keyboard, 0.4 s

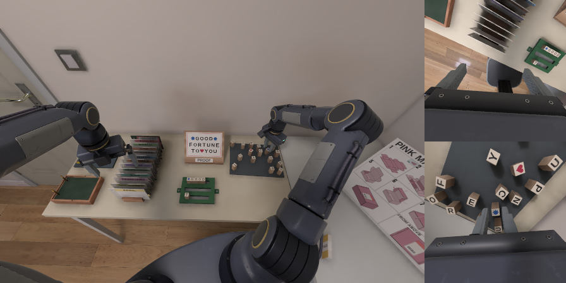R 285 707 560, 0 100 0, -57 0 82, 25. L -315 500 311, 0 100 0, 94 0 34, 110. Base. Camera 776, 0 76 65, 100 0 0

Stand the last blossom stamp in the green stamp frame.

R> d7 f1 w4 q1
